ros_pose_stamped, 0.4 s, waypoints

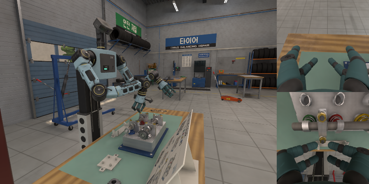R 399 -56 146, -24 1 -97, -1 -100 0, 20, tips 19 -18 109, 19 18 109, -19 18 109, -19 -18 109. L 593 204 245, 70 3 -71, 2 -100 -2, 112, tips 19 66 131, 19 -66 131, -19 -22 132, -19 23 131. Base. Camera 806 -949 463, -40 90 -17, 91 41 -1
right_pose: {position: {x: 0.3989, y: -0.0559, z: 0.1457}, orientation: {x: -0.993, y: 0.007, z: 0.119, w: 0.003}}
right_gripper: {position: 0.0200}
right_thumb: {thumb_x: 0.0186, thumb_y: -0.0179, thumb_z: 0.1091}
right_index: {index_x: 0.0186, index_y: 0.0183, index_z: 0.1090}
right_middle: {middle_x: -0.0186, middle_y: 0.0176, middle_z: 0.1085}
right_ring: {ring_x: -0.0186, ring_y: -0.0178, ring_z: 0.1090}
left_pose: {position: {x: 0.5927, y: 0.2036, z: 0.2450}, orientation: {x: -0.925, y: -0.008, z: -0.381, w: 0.013}}
left_gripper: {position: 0.1117}
left_thumb: {thumb_x: 0.0189, thumb_y: 0.0661, thumb_z: 0.1311}
left_index: {index_x: 0.0186, index_y: -0.0664, index_z: 0.1314}
left_middle: {middle_x: -0.0186, middle_y: -0.0220, middle_z: 0.1315}
left_ring: {ring_x: -0.0186, ring_y: 0.0226, ring_z: 0.1312}
base: {forward: 0.0000, left: 0.0000, turn_left: 0.000}

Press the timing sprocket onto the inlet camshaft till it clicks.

right_pose: {position: {x: 0.3996, y: -0.0564, z: 0.1657}, orientation: {x: -0.993, y: 0.007, z: 0.120, w: 0.003}}
right_gripper: {position: 0.0201}
right_thumb: {thumb_x: 0.0186, thumb_y: -0.0185, thumb_z: 0.1092}
right_index: {index_x: 0.0186, index_y: 0.0184, index_z: 0.1091}
right_middle: {middle_x: -0.0186, middle_y: 0.0179, middle_z: 0.1087}
right_ring: {ring_x: -0.0186, ring_y: -0.0179, ring_z: 0.1085}
left_pose: {position: {x: 0.5928, y: 0.2036, z: 0.2448}, orientation: {x: -0.924, y: -0.008, z: -0.381, w: 0.013}}
left_thumb: {thumb_x: 0.0189, thumb_y: 0.0658, thumb_z: 0.1304}
left_index: {index_x: 0.0186, index_y: -0.0663, index_z: 0.1315}
left_middle: {middle_x: -0.0186, middle_y: -0.0222, middle_z: 0.1316}
left_ring: {ring_x: -0.0186, ring_y: 0.0227, ring_z: 0.1311}
